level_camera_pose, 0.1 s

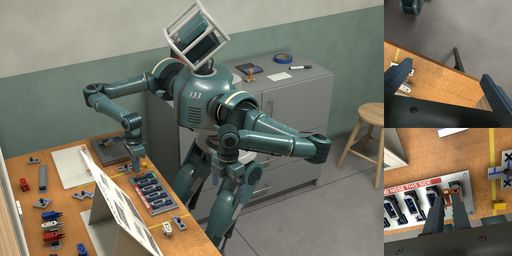R -245 1062 1524, -1 100 -1, -44 0 90, 14. L 94 965 1248, 0 100 0, 62 0 -78, 110. Base. Camera 1942, -1 50 86, 100 2 0
R439765631499600499456500590014 L524741562500600500562500422110 B500500500

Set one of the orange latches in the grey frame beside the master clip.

R445768626500600499456501590012
